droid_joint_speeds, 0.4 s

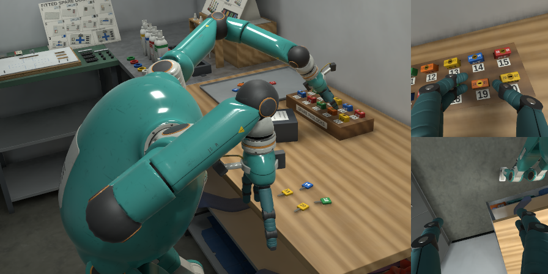R joints 127 146 -68 128 122 -115 -72, 202 -464 254, 0 0 -100, 0 100 0, 126, tips 0 -75 146, 12 74 147, -12 74 147. L joints 125 80 -107 100 -111 55 -34, 657 347 99, 56 16 -81, 4 -99 -17, 43, tips 0 32 146, 12 -28 146, -12 -29 146. Torso joints 387. Base. Camera 25 -1227 818, 10 89 -45, 99 -15 -8

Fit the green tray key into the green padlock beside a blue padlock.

[0.00, 0.00, 0.00, 0.00, 0.00, 0.00, 0.00, 0.00, 0.000, 0.000, 0.000, 0.000, 0.000, 0.000, 0.000, 0.000, 0.000, 0.08, 0.04, 0.05, 0.00, 0.10, 0.10, -0.10, 0.67, 0.000, -0.004, 0.001, 0.000, 0.000, 0.000, 0.000, 0.000, 0.000, 0.000, 0.000, 0.000, 0.000]
